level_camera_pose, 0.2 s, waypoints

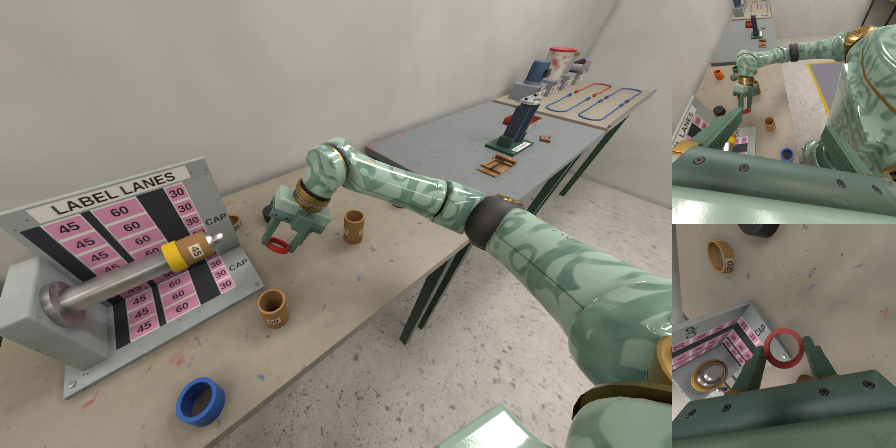R -121 383 349, -55 83 -12, 82 56 13, 52. L -245 83 57, 74 52 44, 38 21 -90, 110. Base. Camera 449, 0 68 73, 100 0 0
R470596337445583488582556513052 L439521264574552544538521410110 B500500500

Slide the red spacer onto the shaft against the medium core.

R464591337429566475569571492041
